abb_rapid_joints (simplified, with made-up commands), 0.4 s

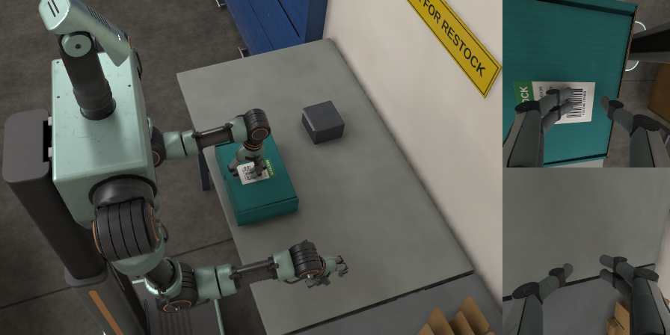R joints 4 -1 92 6 -70 -13, 538 -201 105, 42 12 -90, 88 18 44, 38, tips 0 -28 146, 12 27 147, -12 27 146. L joints 0 -7 98 -7 -106 4, 382 196 95, -15 -1 -99, -98 -8 16, 38, tips 0 28 146, 12 -27 147, -12 -27 147. Torso joints 884. Base. Camera 194 -727 1475, 13 56 -82, 98 -22 0
T_ROB_R: MoveAbsJ [3.6,-1.3,92.0,6.3,-70.4,-13.2], v10, fine, tool0;
T_ROB_R: g_MoveTo 38.4;
T_ROB_R: Set_thumb [0.0,-28.1,145.6];
T_ROB_R: Set_index [11.5,27.5,146.7];
T_ROB_R: Set_middle [-11.5,27.3,146.3];
T_ROB_L: MoveAbsJ [0.0,-7.4,97.6,-7.0,-106.4,3.6], v10, fine, tool0;
T_ROB_L: g_MoveTo 37.9;
T_ROB_L: Set_thumb [0.0,28.1,145.7];
T_ROB_L: Set_index [11.5,-26.9,147.2];
T_ROB_L: Set_middle [-11.5,-26.9,147.2];
Set_torso [883.9];
Set_base [0.0,0.0,0.0];

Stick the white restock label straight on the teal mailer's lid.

T_ROB_R: g_MoveTo 38.9;
T_ROB_R: Set_thumb [0.0,-28.6,146.3];
T_ROB_R: Set_index [11.5,27.8,146.7];
T_ROB_R: Set_middle [-11.5,27.4,146.2];
T_ROB_L: MoveAbsJ [-0.2,-7.6,100.1,-7.2,-108.4,3.2], v30, fine, tool0;
T_ROB_L: g_MoveTo 53.1;
T_ROB_L: Set_thumb [0.0,39.1,145.7];
T_ROB_L: Set_index [11.5,-38.0,146.8];
T_ROB_L: Set_middle [-11.5,-37.7,146.7];
Set_base [0.1,0.0,0.0];
